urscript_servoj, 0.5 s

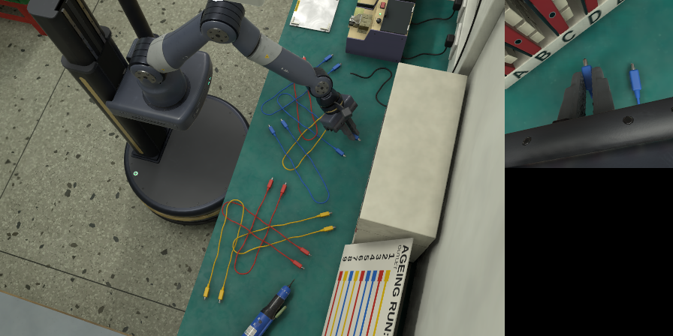R joints -4 52 77 -43 22 61, 693 -11 803, 55 -22 -80, -36 -93 1, 11. Torso joints 418. Base. Camera 754 -694 2248, -21 32 -92, 95 30 -11
servoj([-0.0729, 0.9119, 1.3474, -0.7453, 0.3885, 1.0627])
rq_move(230)
set_torso([0.418])
set_base([0.000, 0.000, 0.0000])

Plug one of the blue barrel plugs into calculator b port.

servoj([-0.0505, 0.8969, 1.2782, -0.1458, 0.3171, 0.1872])
rq_move(255)
set_base([0.000, 0.000, 0.0006])
